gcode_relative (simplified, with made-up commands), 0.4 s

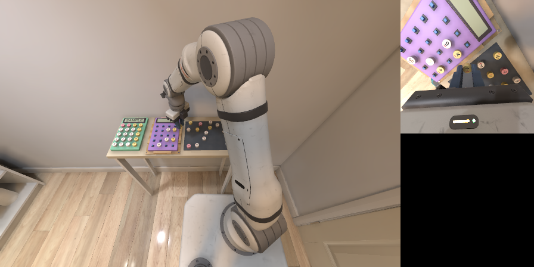R 484 271 74, 0 1 -100, 82 -57 0, 19. Camera -1 152 628, 61 2 -79, 3 -100 0

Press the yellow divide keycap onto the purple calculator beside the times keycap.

G91 G1 X20.9 Y25.0 Z-1.1 A0.1 B0.4 C-36.9 S9.1
